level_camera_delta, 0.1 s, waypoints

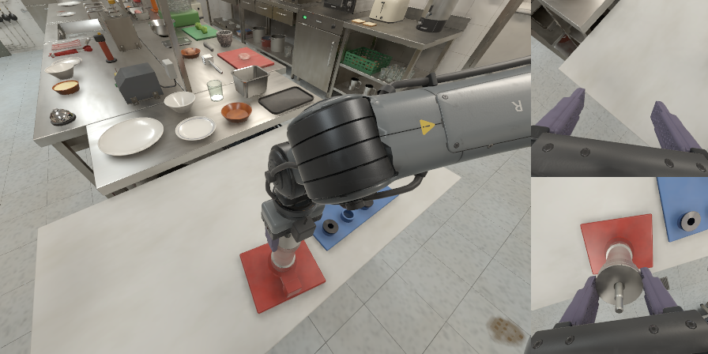R 45 395 176, 0 100 -1, 91 0 42, 59. L -513 297 43, 10 84 53, 89 16 -43, 94. Base. Camera 615, 0 76 65, 100 0 0

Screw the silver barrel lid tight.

R500500501500594500490 L500500500 B500500500
